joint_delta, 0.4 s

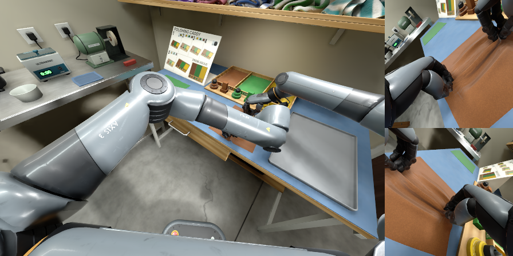R joints 73 68 -76 81 121 -51 -46, 653 -252 837, 0 1 -100, 46 89 1, 0, tips 14 44 121, 24 53 125, 6 57 124, -13 49 121. L joints 99 5 -93 82 75 -99 143, 507 -152 834, 0 1 -100, -69 -72 -1, 0, tips 18 -46 117, 25 -58 122, 6 -63 123, -14 -65 121. Torso joints 545. Base. Head 5 49. Camera 127 7 1298, 66 5 -75, 8 -100 0

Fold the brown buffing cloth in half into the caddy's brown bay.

R497496498493500499497500t507529484i498477488m500489495r500500500 L498498498493499503495502t500506504i500501501m500503501r500507500
